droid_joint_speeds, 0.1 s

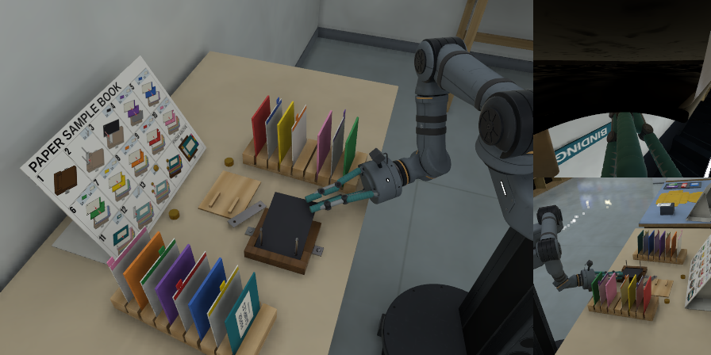R joints -40 114 94 117 60 92 -101, 498 33 59, 89 41 -17, -41 62 -67, 16. Torso joints 853. Base. Camera 514 709 832, 9 -69 -72, -99 -13 0

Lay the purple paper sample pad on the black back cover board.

[0.19, 0.17, -0.02, -0.06, -0.25, -0.23, 0.19, 0.87, 0.000, 0.000, 0.000, 0.00]
